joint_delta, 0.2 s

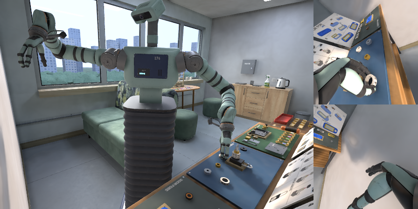R joints -22 93 47 118 117 -91 53, 358 -431 399, 0 0 -100, 100 0 0, 81, tips 13 -10 103, 18 89 104, 3 90 105. L joints -19 56 -12 117 48 -49 31, 308 363 14, 0 0 -100, -98 18 0, 26, tips 13 -20 104, 20 -59 105, 6 -59 105. Torso joints 365. Base. Camera 989 58 421, -97 -2 -25, -3 100 4

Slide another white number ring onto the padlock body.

L497502502502501501500484t501484495i499507498m499507497 B500500500
